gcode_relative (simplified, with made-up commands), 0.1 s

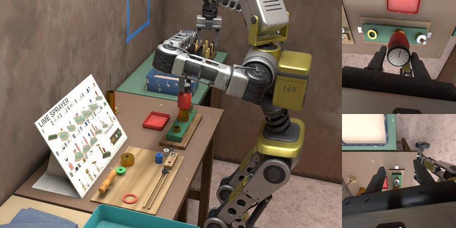R 334 -335 292, 0 0 -100, -97 -23 0, 64. L 347 -35 204, 0 0 -100, -15 -99 0, 55. Base. Camera -106 1689 1021, 25 -85 -47, -95 -30 4

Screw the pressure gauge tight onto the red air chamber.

T2 G91 G1 X0.0 Y0.0 Z0.0 A0.1 B0.2 C11.9 S55.4
